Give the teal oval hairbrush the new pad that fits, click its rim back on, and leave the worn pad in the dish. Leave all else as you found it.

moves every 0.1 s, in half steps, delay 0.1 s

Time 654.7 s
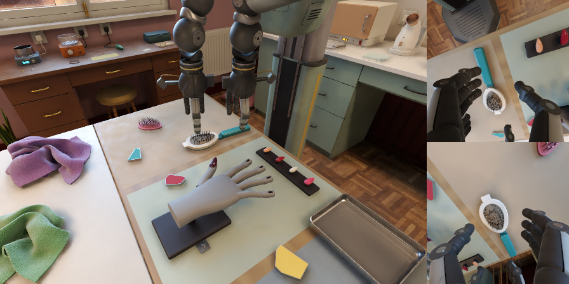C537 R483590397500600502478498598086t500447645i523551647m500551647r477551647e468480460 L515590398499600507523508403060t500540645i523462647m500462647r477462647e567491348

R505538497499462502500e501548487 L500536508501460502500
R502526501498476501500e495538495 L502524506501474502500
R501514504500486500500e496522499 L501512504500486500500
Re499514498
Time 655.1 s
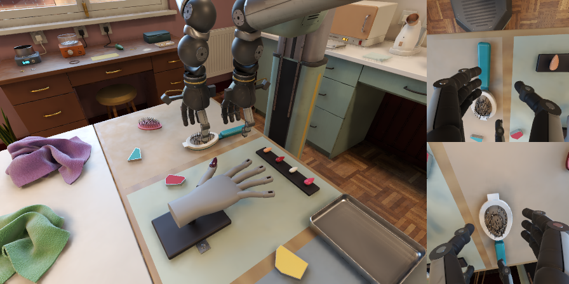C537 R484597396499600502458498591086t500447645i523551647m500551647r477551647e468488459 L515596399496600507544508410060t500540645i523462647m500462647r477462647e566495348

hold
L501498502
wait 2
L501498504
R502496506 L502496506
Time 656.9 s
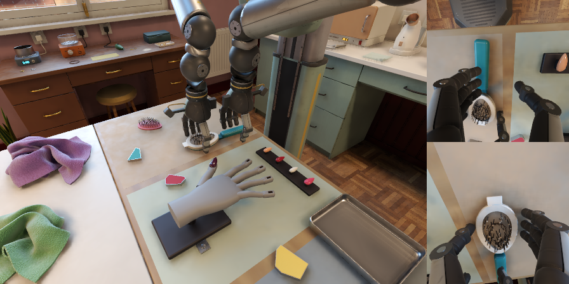C537 R485605395499600502457498590078t500451645i523547647m500547647r477547647e468496457 L513601398497600508542508410060t500540645i523462647m500462647r477462647e565498348

Ri500489500m500489500r500489500 L501510502
Rt500496500i500499500m500499500r500499500 L501508502
Rt500513499i500495499m500491499r500494499 L501508502
Rt500533494i500486498m500483498r500485498 L501506504
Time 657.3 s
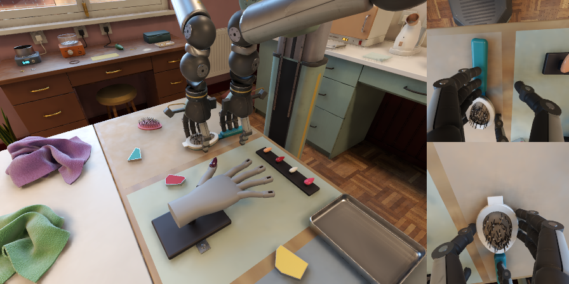C537 R485605395499600502457498590072t500453645i523540647m500543647r477541647e468496457 L513603398497600508542508409060t500540645i523463647m500463647r477462647e565499348

Rt500546486i500478496m500475496r500478496 L501506502
Rt500543487
Rt500546484i500475495m500469494r500472495
hold
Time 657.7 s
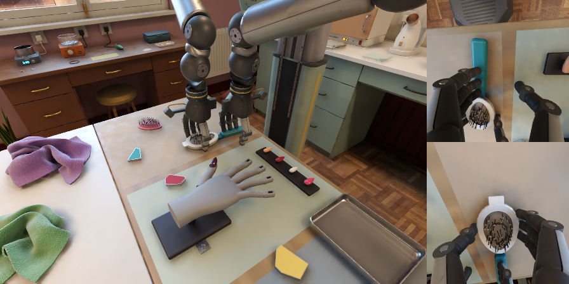C537 R485605395499600502457498590069t500456645i523538646m500543647r477540646e468496457 L513603398496600509541509409060t500540645i523463646m500463647r477462647e565500348

hold
R499498502 L502512501
L502518501
R499496502 L502524501
R498492501 L502528501i500499501
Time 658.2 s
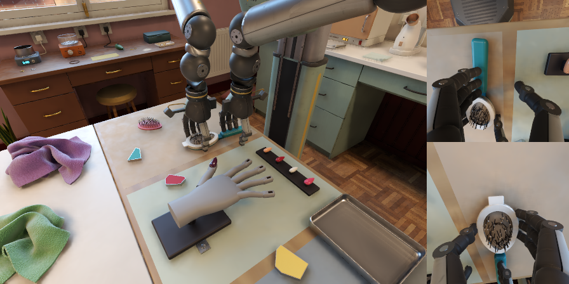C537 R485605395499600502457498590069t500456645i523538646m500543647r477540647e468496457 L513603398495599510541511409059t500540645i523463646m500463646r477463646e566500348

R498490501 L502528501m500498501
R498486501 Li500498502
R500482500 Lr500498501
R501482502
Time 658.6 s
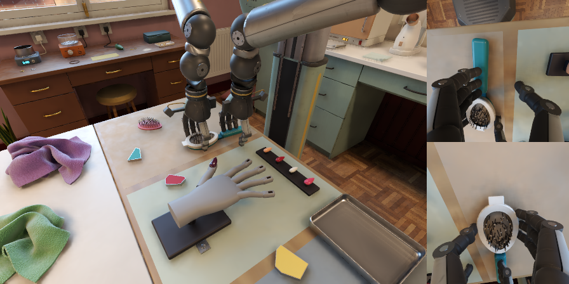C537 R485603395499600502457498590069t500456645i523538646m500543647r477540647e468495457 L513604398495599511541513410059t500540645i523463645m500463646r477463646e567500348

R501490502 Li500497502m500497502
R498490501
R498488501 Li500497503
R499488502 Lr500498502
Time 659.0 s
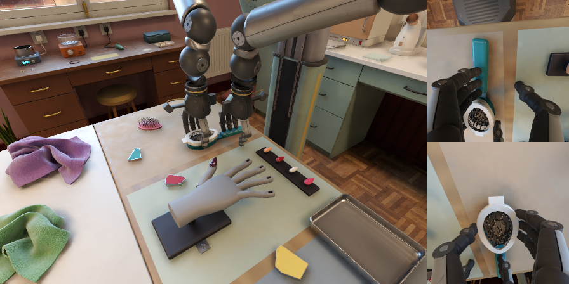C537 R484601395499600502457498590069t500456645i523538646m500543647r477540647e468494458 L513604398495599512541513410059t500540645i523463645m500463646r477463646e567501348

R501488502 Lr500497502
R501490502 Li500496503m500496502
Lm500496502
hold
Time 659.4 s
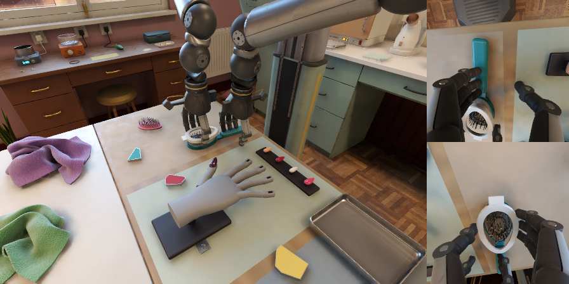C537 R485599395499600502457498590069t500456645i523538646m500543647r477540647e468493458 L513603398495599512541513410059t500540645i523463646m500463646r477463647e567500348

L502528501m500496502
hold
Lr500497501
Li500496503m500496502
R496498501
hold
R498500501 Li500495502m500495502r500497501
hold
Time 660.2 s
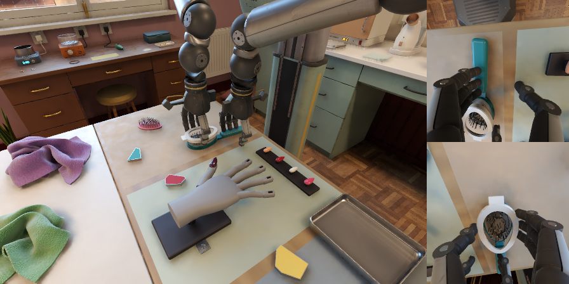C537 R484599395499600502457498590069t500456645i523538646m500543647r477540647e468493458 L513603398495599512541513410060t500540645i523463647m500463647r477462647e568500348

hold
hold
R499470502t500541488i500478496m500473496r500476496 L503516503
R498440507t500535491i500482497m500477496r500479496 L503502503
R495420528t500529494i500485498m500479497r500483497 L502490506m500496501
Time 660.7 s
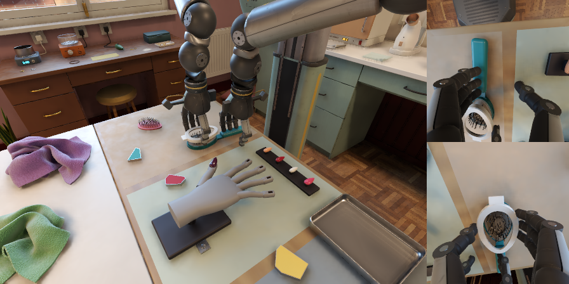C537 R484595395499600502457498590069t500456645i523538646m500543647r477540647e467488459 L513603398496599511541512410061t500540645i523461647m500461648r477461647e567500348

R495414553t500526495i500486498m500481498r500484498 L502478506m500498500r500501499
R492430579t500525496i500487499m500482498r500485498 L497468505i500502499m500502499r500502499
R490456598t500525496i500488498r500486498 L493468504i500504498m500504498r500502499
R489480606t500524496 L480474501496500499500
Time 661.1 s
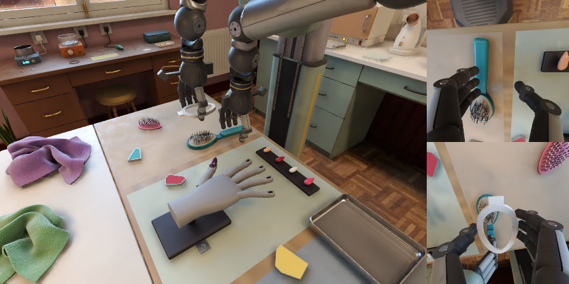C537 R482579411498600502457498590070t500456645i523538646m500543647r477540647e456477473 L512598398497600508542509409062t500540645i523460648m500461647r477462647e565497348

R486494611m500483498 L460476498e464478512
R486500613 L446486498495500497500e445482519
R488500611501500498500 L437494498495500497500e440492522
R488500611 L433498497496500499500e442498523
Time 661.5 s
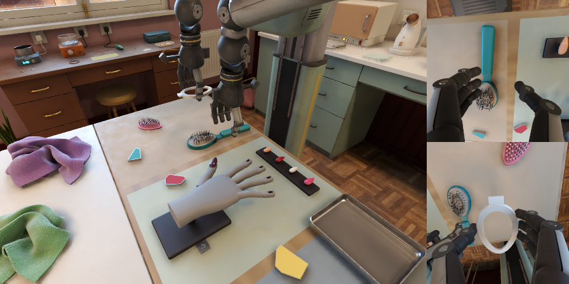C537 R479578432499600501457498590070t500455645i523538646m500543647r477540647e444475491 L503594397498600505542505409060t500540645i523462647m500462646r477462647e555493352

R488500604 L435500496496500499500e443496525
R491500583 L444500498496500499500e450500523
R495500559 L454502498e459504523
R500500531 L468504496498500499500
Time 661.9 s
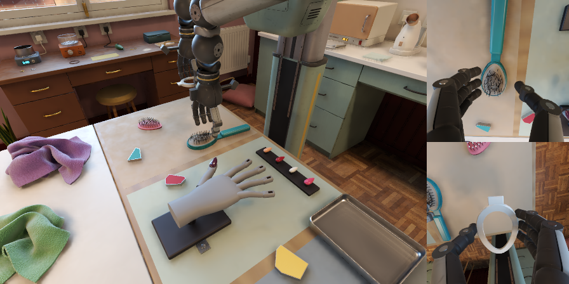C537 R476578453499600501457498590070t500455645i523538646m500543647r477540647e438475506 L488595396499600502542502409060t500540645i523462647m500462646r477462647e544493357

R501500510 L479504497
L489504499
hold
hold
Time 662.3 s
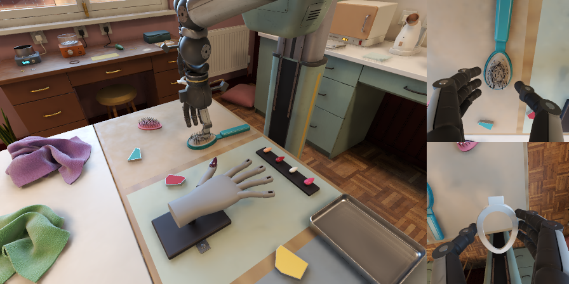C537 R476578455499600502457498590070t500455645i523538646m500543647r477540647e438475508 L485595396500600501542501409060t500540645i523462647m500462646r477462647e542493359

hold
hold
L502498501
R504498501
L502500499
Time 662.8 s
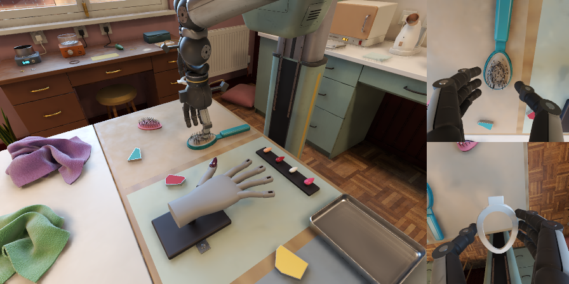C537 R476578455499600502457498590070t500455645i523538646m500543647r477540647e438475507 L485595396500600501542501409060t500540645i523462647m500462646r477462647e542493359

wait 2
L502498501
L502500501
L499514502
L497530503
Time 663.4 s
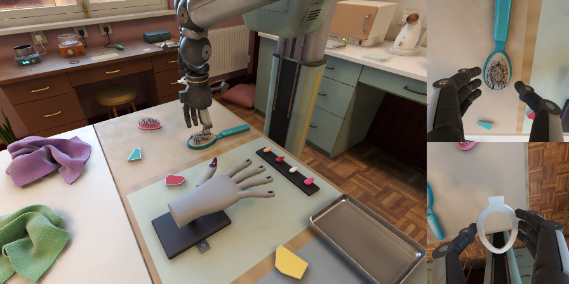C537 R476578455499600502457498590070t500455645i523538646m500543647r477540647e438475507 L485596396499600501542501409060t500540645i523462647m500462646r477462647e541494359

L499530502
L501522502t500498500i500502500m500502500r500502500
L501512502t500495500i500505500m500505500r500505500
Lt500492500i500509500m500508500r500509500
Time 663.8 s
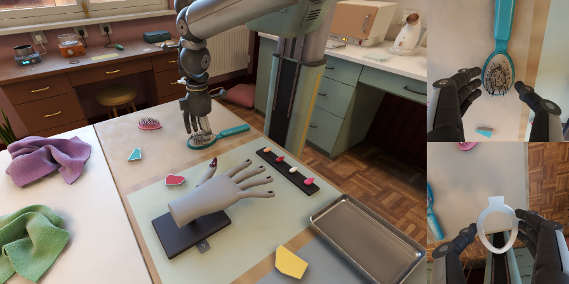C537 R476578454499600502457498590070t500455645i523538646m500543647r477540647e438475507 L485602396500600501542501409058t500539645i523463647m500463646r477463647e540498359

L502500501t500489500i500511500m500510500r500511500
Lt500497500i500501500m500501500r500501500
Lt500492498i500503499m500504499r500503499
Lt500488497i500506499m500507499r500505499
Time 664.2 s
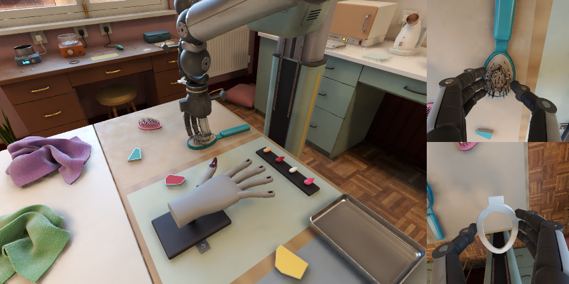C537 R476578455499600502457498590070t500455645i523538646m500543647r477540647e438475507 L485602396500600501542501409045t500532645i523471647m500470646r477471647e540498359

Lt500485496i500508498m500509498r500508498
Lm500510498r500506499
Lt500486497i500507499m500512498r500506499
hold
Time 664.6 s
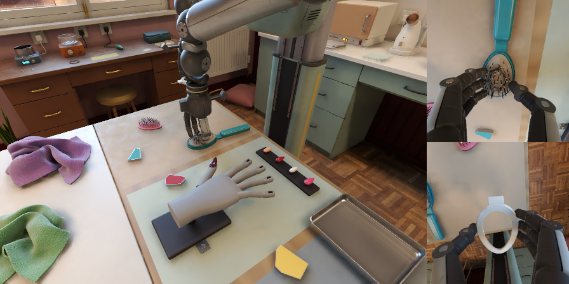C537 R476578455499600502457498590070t500455645i523538646m500543647r477540647e438475507 L485602396500600501542501409041t500528644i523474646m500470646r477474646e540498359

L502494501
L502474499
L505450497500502500500
L520428482
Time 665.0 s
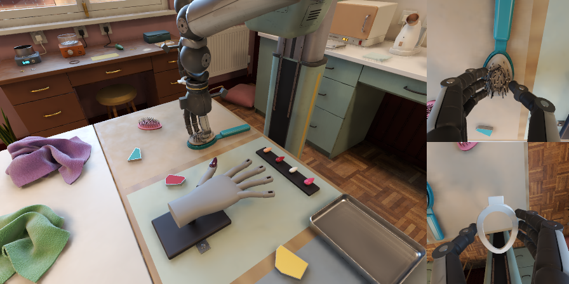C537 R476578454499600502457498590070t500455645i523538646m500543647r477540647e438475507 L485597395499600501541501409041t500529645i523474646m500470647r477474646e542495358

L537416468e549434481
L552418453e567424478
L560426445e577442478
L565436440e585462478
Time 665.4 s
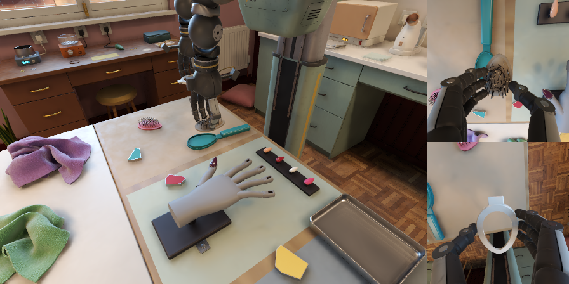C537 R476578455499600502457498590070t500455645i523538646m500543647r477540647e438474507 L495580385499600501541502409041t500529645i523474646m500470647r477474646e557481353

L568446435e587458485
L572460429e593472486
L574474429e593494486
L578486426e592508488
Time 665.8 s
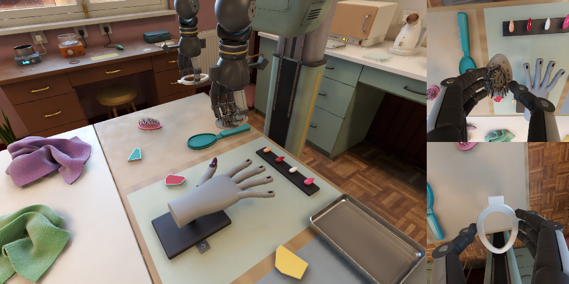C537 R476578454499600502457498590070t500455645i523538646m500543647r477540647e438475507 L511571370499600502541502409041t500529645i523474646m500470647r477474646e578476349

L579492423498500499500e591516493
L577496424e588518497
L579498423
L580502425
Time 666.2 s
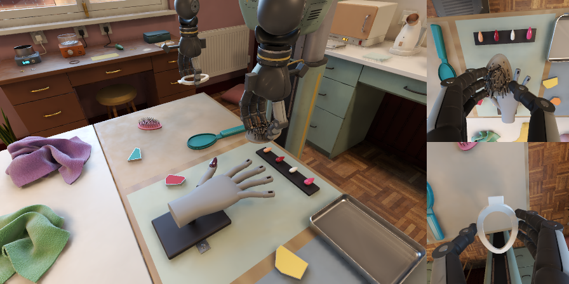C537 R476578454499600502457498590070t500455645i523538646m500543647r477540647e438475507 L528570352499600502541502409041t500529645i523474646m500470647r477474646e600480349

R501500502 L578506428
L577510424
L576514426
L574524429
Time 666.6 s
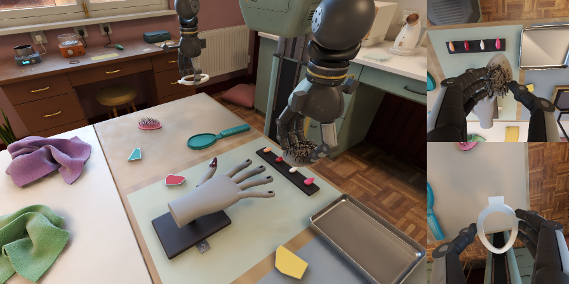C537 R476578454499600502457498590070t500455645i523538646m500543647r477540647e438475507 L545573336499600502541503409041t500529645i523474646m500470647r477474646e615489351

L573534431
L570546434
L566554437
L561560441
